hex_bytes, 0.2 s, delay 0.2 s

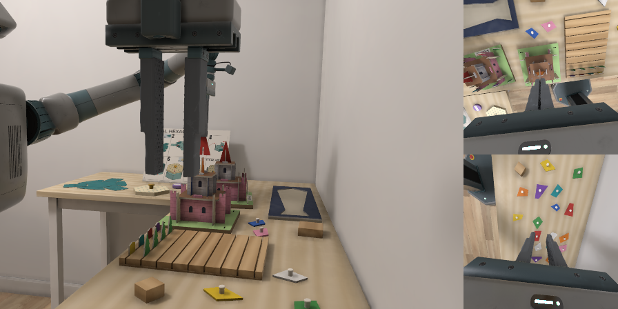R -61 51 371, 0 100 0, 98 0 -21, 30. L -88 55 1106, 0 100 0, -15 0 -99, 2. Base. Camera 340, 0 11 99, 100 -3 0

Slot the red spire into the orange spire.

800800800800800800C3D7FA7F4833800800800FFB800800800
